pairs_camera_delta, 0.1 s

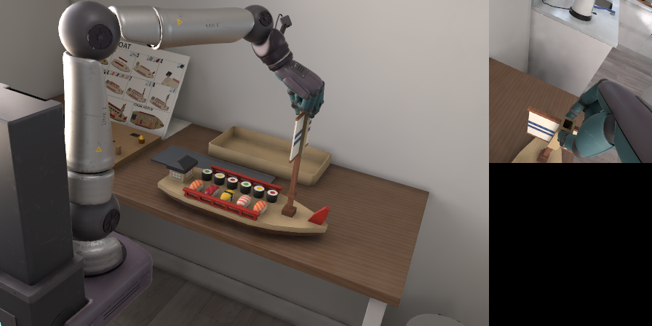R 142 -119 1117, 5 73 68, 90 26 -35, 8, tips 15 31 124, 15 61 125, 7 45 63, -10 43 57, -21 39 53. Base. Camera 721, 10 -88 -46

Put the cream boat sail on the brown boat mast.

position x=+0 y=+7 z=+3 rotation rx=-0.1 ry=+0.0 rz=+0.0 grip=-8 thumb thumb_x=+1 thumb_y=+14 thumb_z=-4 index index_x=+2 index_y=-14 index_z=-4 middle middle_x=+0 middle_y=-1 middle_z=+0 ring ring_x=+0 ring_y=+0 ring_z=+0 little little_x=+1 little_y=+0 little_z=+0 | base forward=+0 left=+0 turn_left=+0.0
